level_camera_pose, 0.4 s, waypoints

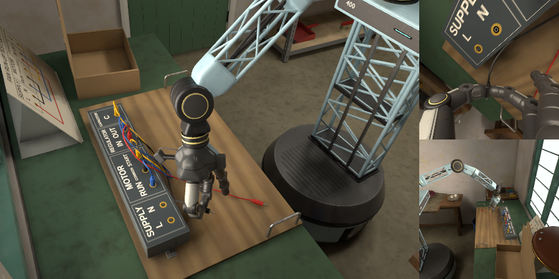R 35 751 509, 14 93 -33, 33 27 90, 5, tips 0 -18 158, 30 93 177, 0 11 160, -30 94 177. Camera 847, 5 71 70, 100 -7 0
R509688377514593467533527590005t500500500i500500500m500500500r500500500

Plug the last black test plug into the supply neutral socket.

R504677381487586451517550585000t500516490m500476484r500499500
